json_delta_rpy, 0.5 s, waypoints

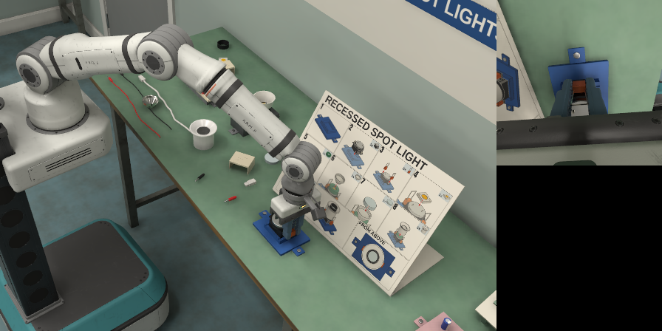R 341 -646 42, -1 0 -100, -100 10 1, 18. Camera -342 -1278 1086, 48 56 -67, 78 -62 4

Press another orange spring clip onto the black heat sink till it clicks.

{"arm": {"position": {"x": 0.1, "y": 0.1, "z": -2.2}, "rotation": {"roll": 0.1, "pitch": -0.1, "yaw": -0.1}, "grip": 0.25}}
